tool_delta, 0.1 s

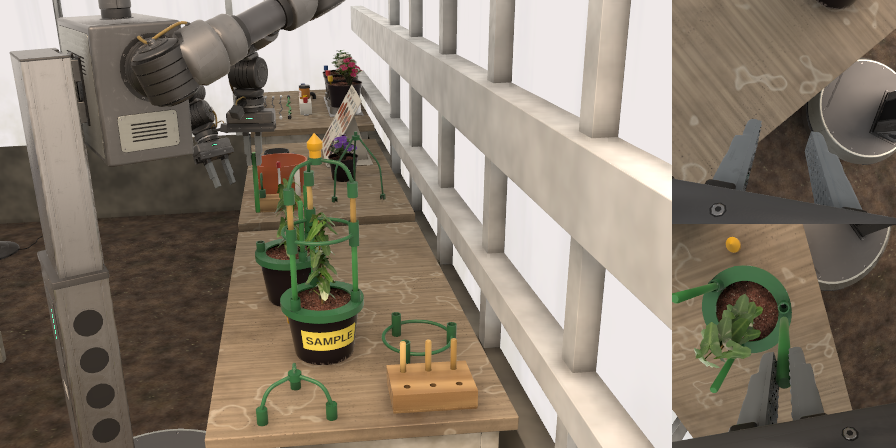R -213 440 1709, -1 100 0, -100 -1 3, 11. L -344 584 2029, 34 87 -37, -73 0 -68, 40. Base. Camera 805, -1 34 94, 100 4 0

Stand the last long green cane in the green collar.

R500500551500500500489 L499500500500500500500 B500500500
